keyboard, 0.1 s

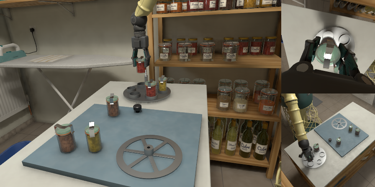R -11 258 1102, 0 100 -1, 92 0 -39, 56. Base. Camera 410, -2 37 93, 100 6 0

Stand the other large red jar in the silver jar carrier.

> f8 w1 x8
